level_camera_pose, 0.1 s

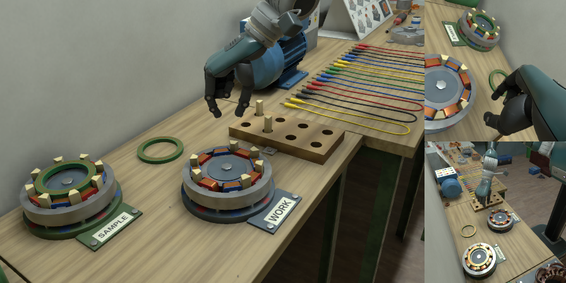R 10 305 615, -2 100 -2, -100 -2 -1, 12, tips 15 28 124, 15 66 126, 6 43 73, -10 40 64, -22 39 58. Base. Camera 418, -3 51 86, 100 6 0
R503576404498600498400498499012t500500500i500500500m500500500r500500500l500500500 B500500500

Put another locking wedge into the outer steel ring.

R510576419498600499404499526012m500500501r499500501l500500502
